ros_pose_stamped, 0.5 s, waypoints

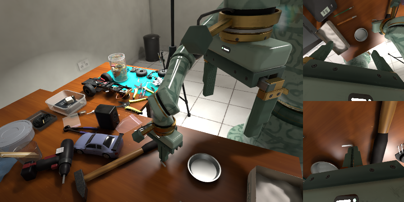R 630 39 24, 6 3 -100, 44 -90 -1, 4. L 548 178 306, 0 0 -100, 0 -100 0, 110. Camera 729 372 495, -18 -80 -57, -96 28 -8
right_pose: {position: {x: 0.6296, y: 0.0387, z: 0.0239}, orientation: {x: -0.974, y: -0.226, z: -0.031, w: 0.011}}
right_gripper: {position: 0.0042}
left_pose: {position: {x: 0.5475, y: 0.1775, z: 0.3065}, orientation: {x: 1.000, y: 0.001, z: -0.001, w: 0.000}}
left_gripper: {position: 0.1100}

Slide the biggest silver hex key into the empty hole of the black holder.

right_pose: {position: {x: 0.6666, y: -0.0426, z: 0.0751}, orientation: {x: -0.996, y: -0.087, z: -0.031, w: 0.006}}
right_gripper: {position: 0.0005}
left_pose: {position: {x: 0.5470, y: 0.1774, z: 0.3071}, orientation: {x: 1.000, y: 0.001, z: 0.000, w: 0.000}}
